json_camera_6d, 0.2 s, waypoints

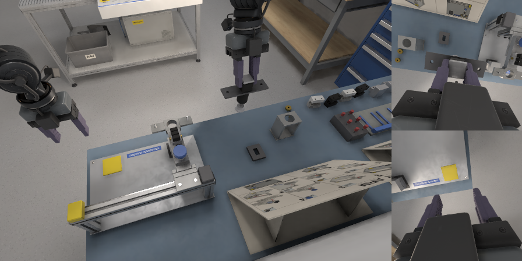R -335 7 558, 2 58 81, -96 24 -15, 63. L 137 -138 572, 11 81 58, -96 24 -15, 32. Base. Camera 1500, -2 -57 -82
{"right": {"position": [-0.335, 0.007, 0.558], "rotation": [0.281, 0.779, -0.561, -0.960, 0.238, -0.150], "gripper": 0.063}, "left": {"position": [0.137, -0.138, 0.572], "rotation": [0.257, 0.543, -0.800, -0.960, 0.239, -0.147], "gripper": 0.032}, "base": [0.000, 0.000, 0.000]}

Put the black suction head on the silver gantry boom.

{"right": {"position": [-0.335, 0.007, 0.558], "rotation": [0.281, 0.779, -0.560, -0.960, 0.238, -0.150], "gripper": 0.064}, "left": {"position": [0.098, -0.137, 0.563], "rotation": [0.259, 0.547, -0.796, -0.960, 0.236, -0.150], "gripper": 0.000}, "base": [0.000, 0.000, 0.000]}
